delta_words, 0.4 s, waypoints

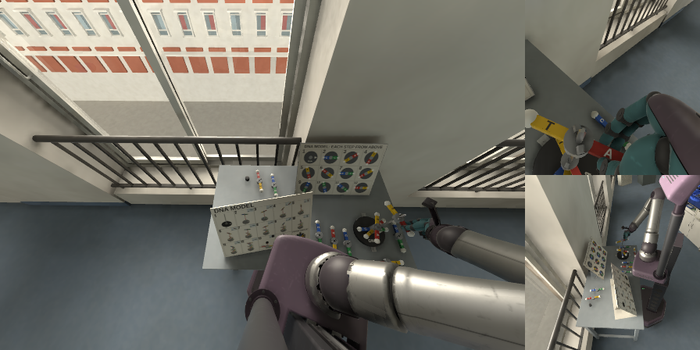R 555 677 172, -21 95 22, 95 14 29, 11, tips 15 33 125, 23 58 125, 7 59 125, -10 43 56, -21 42 51. Base. Camera 921, 0 86 51, 100 0 0

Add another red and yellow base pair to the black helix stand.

R down 84 cw 1 close 11t500506498i500497499m500496499r500499500l500499500
